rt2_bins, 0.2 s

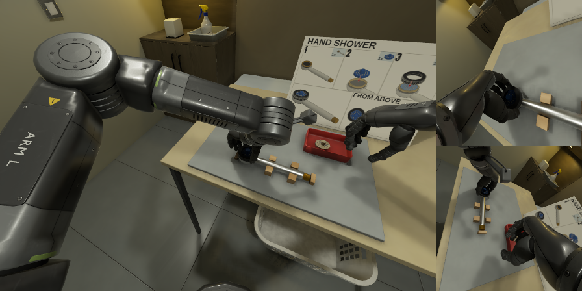R 495 -230 137, 0 0 -100, 70 71 0, 30, tips 15 24 124, 20 69 125, 4 69 125, -13 69 121, -28 71 110. L 522 27 47, 0 0 -100, -87 -50 0, 52, tips 15 -14 124, 22 -82 125, 4 -81 125, -12 -75 122, -28 -77 109. Base. Camera 172 19 430, 67 20 -71, 23 -97 -5

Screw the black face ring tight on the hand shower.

0 128 128 128 128 128 128 175 128 128 128 128 128 128 128 128 128 128 128 128 128 128 128 128 128 128 126 127 52 155 128 129 128 128 127 129 128 128 128 128 128 128 128 128 128 128 128 128
